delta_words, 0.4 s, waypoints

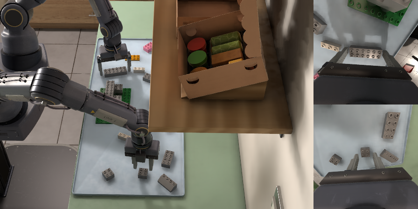R -54 1392 1035, 1 100 0, 99 0 -15, 43. L -183 1424 1557, 0 100 0, -98 0 -21, 108. Base. Camera 1449, 0 72 69, 100 1 0

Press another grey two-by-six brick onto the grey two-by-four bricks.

R right 0 L right 0 close 40 B500500500
